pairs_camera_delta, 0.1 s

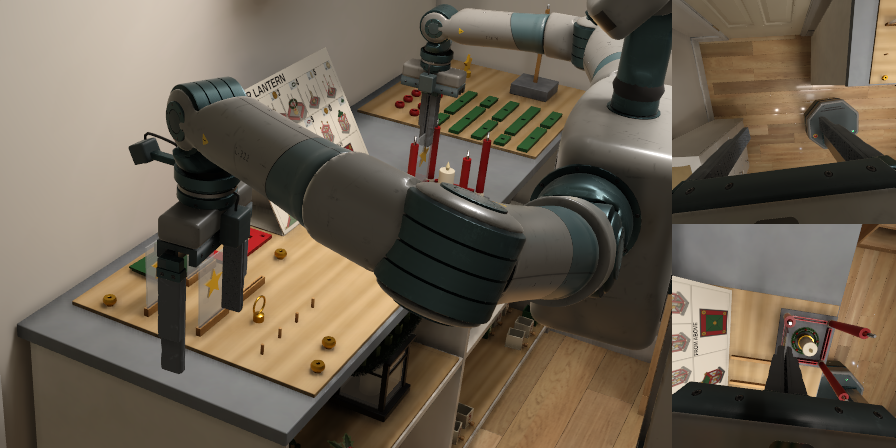R 195 -184 2330, -8 88 47, 89 28 -37, 2. L -148 118 1206, -8 88 46, 37 -41 83, 128. Base. Camera 1068, 8 -88 -47

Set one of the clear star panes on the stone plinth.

R: position x=-1 y=+7 z=+4 rotation rx=+0.1 ry=+0.0 rz=+0.0 grip=-2 | L: position x=+0 y=+0 z=+0 | base forward=+0 left=+0 turn_left=+0.0
